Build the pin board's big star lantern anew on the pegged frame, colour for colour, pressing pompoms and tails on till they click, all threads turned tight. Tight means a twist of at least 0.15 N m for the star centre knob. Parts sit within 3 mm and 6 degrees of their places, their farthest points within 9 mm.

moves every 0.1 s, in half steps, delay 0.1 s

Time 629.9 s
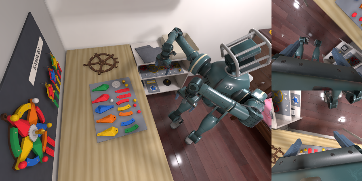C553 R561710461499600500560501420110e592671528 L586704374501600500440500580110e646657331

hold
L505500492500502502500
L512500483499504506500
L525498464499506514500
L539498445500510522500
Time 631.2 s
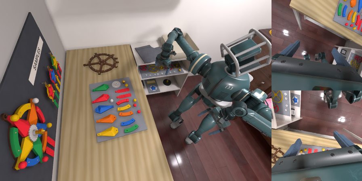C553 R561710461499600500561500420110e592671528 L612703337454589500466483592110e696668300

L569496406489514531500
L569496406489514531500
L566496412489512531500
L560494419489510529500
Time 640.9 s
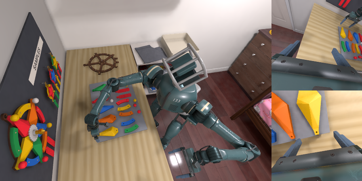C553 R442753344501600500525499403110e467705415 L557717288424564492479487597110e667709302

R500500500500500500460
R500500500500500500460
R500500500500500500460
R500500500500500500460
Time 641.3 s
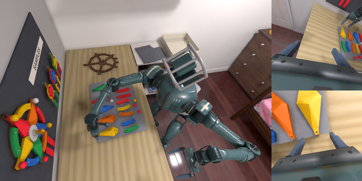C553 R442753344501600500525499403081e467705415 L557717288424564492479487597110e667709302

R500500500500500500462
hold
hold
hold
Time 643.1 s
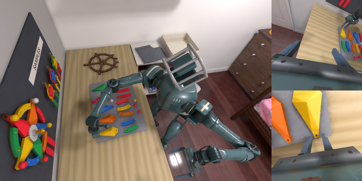C553 R442761344501600500525499403034e467708415 L557717288424564492479487597110e667709302

R500520500
R500510500
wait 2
R500506500500500500479
hold
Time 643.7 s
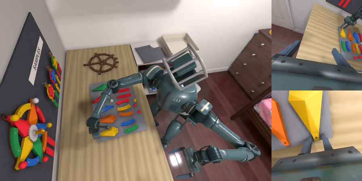C553 R442764344500600499525499403034e467710415 L557717288424564492479487597110e667709302

hold
R500506500
hold
hold
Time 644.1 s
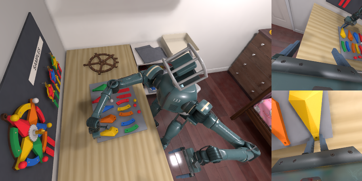C553 R442764344500600499525499403018e467710415 L557717288424564492479487597110e667709302

R500500500
R500492500
R500474500
R500452500
R500440500
R500438500
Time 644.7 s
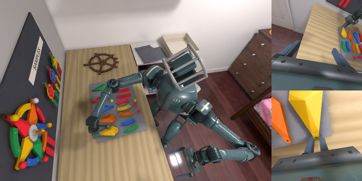C553 R442759344500600499525499403018e467708415 L557717288424564492479487597110e667709302

R500446498
R500460498
R500478500500514500500
R498492502500536500500
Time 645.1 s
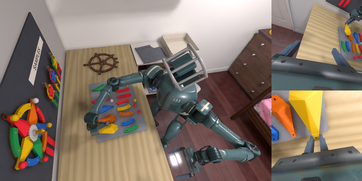C553 R443748344500600499525499403018e467703414 L557717288424564492479487597110e667709302

R500500502500564500500
R500500500500590500500e500492498
R500500500500608500500
R500500500500616500500
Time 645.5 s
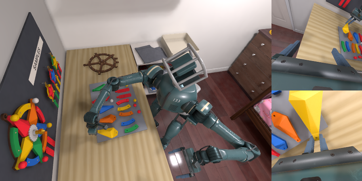C553 R442747344500600500483500401018e467702415 L557717288424564492479487597110e667709302

R500500500500616500500
R500500500500616500500
R500500500500616500500
R500500500500616500500
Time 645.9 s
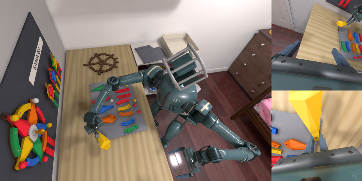C553 R442747344500600500416500445018e468701414 L557717288424564492479487597110e667709302

R500500500500616500500
R500500500500616500500
R500500500500616500500
R500500500500616500500
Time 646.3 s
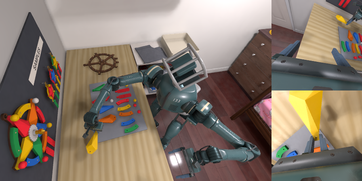C553 R442747344500600500403500525018e468701414 L557717288424564492479487597110e667709302

R500500500500604500500
R500500500500582500500
R499498506500556500500
R498500518500532500500
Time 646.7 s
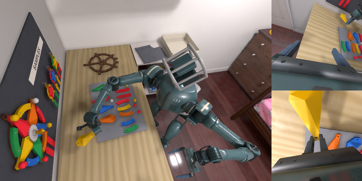C553 R442747344501600500444501583018e468701414 L557717288424564492479487597110e667709302

R495500536500520500500
R493502556500522500500
R491500576500530500500
R490500589500536500500e480494593
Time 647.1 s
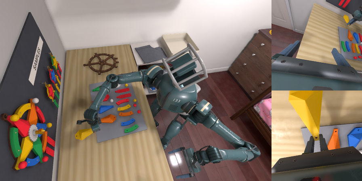C553 R441747350500600499462501592018e465701422 L557717288424564492479487597110e667709302

R489500595500538498500
R489500597500538498500
R489500599500538498500
R489500599502540498500
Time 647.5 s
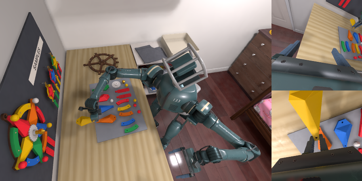C553 R439747370500600499488501599018e461700442 L557717288424564492479487597110e667709302

R489502599502540498500
R489502597502540500500
R487500597500538500500
R487498597500538500500
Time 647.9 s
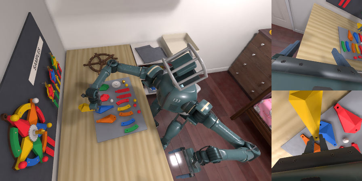C553 R436748390500600499517501599018e463702461 L557717288424564492479487597110e667709302

R489500599500540498500
R489500599502540498500
R489500599502538500500
R487500597502538500500
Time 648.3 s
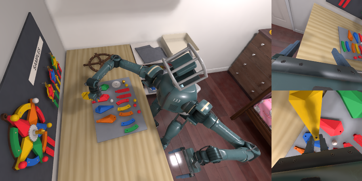C553 R434748411501600499544501590018e468704477 L557717288424564492479487597110e667709302

R487500597500540500500
R487500599500540500500
R489500599502540500500
R489502599502540500500
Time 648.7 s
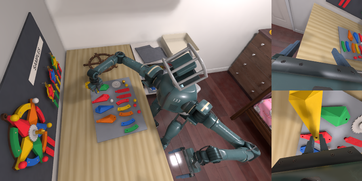C553 R431748431500600499567501574018e476707491 L557717288424564492479487597110e667709302

R489502597502538500500
R489500599500538500500
R489500597500540500500
R487500599502540500500
